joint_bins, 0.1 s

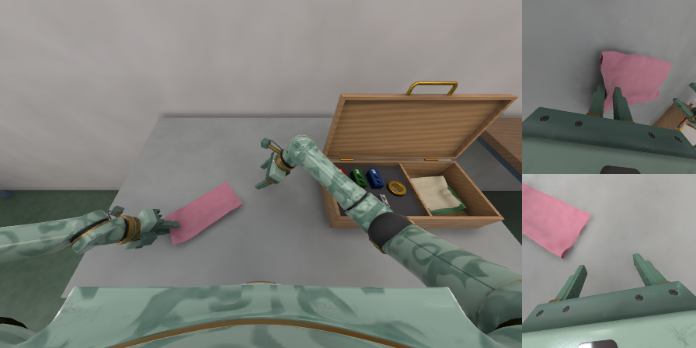R joints 39 13 -43 83 77 -85 -14, 498 -1 53, 13 56 -82, 98 -22 1, 84. L joints 68 81 -117 124 -146 23 -81, 311 288 29, 33 -42 -85, 52 -67 53, 15. Torso joints 384. Base. Head 0 54. Camera 123 0 591, 58 0 -81, 0 -100 0

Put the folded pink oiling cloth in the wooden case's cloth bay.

128 126 124 135 120 122 147 194 129 132 126 128 133 125 122 36 128 128 128 128 128 128
